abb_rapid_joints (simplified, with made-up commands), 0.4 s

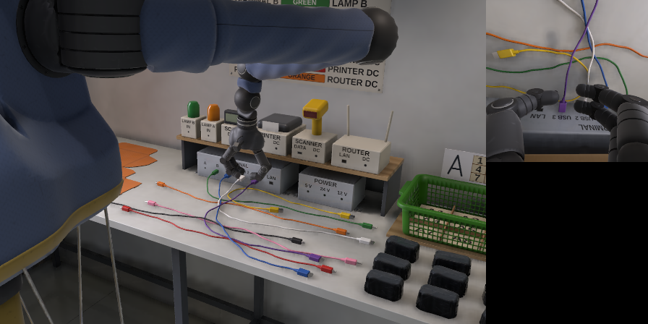R joints 87 38 -105 102 -67 -11 65, 771 -163 70, 12 7 -99, 3 100 7, 25, tips 0 -24 158, 15 23 160, -15 23 160. Torso joints 779. Base. Camera -550 -763 662, 85 39 -35, 42 -91 0
MoveAbsJ [86.9,37.5,-105.0,102.3,-67.3,-11.1,65.1], v10, fine, tool0;
g_MoveTo 24.9;
Set_thumb [0.0,-24.3,158.4];
Set_index [15.2,23.4,159.7];
Set_middle [-15.2,22.8,160.2];
Set_torso [779.4];
Set_base [0.0,0.0,0.0];

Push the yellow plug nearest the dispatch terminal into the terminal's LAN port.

MoveAbsJ [86.5,39.3,-104.4,107.1,-69.1,-13.4,73.5], v100, fine, tool0;
g_MoveTo 26.7;
Set_thumb [0.0,-25.3,158.4];
Set_index [15.2,24.4,159.7];
Set_middle [-15.2,23.8,160.2];
Set_base [-0.1,-0.1,0.0];
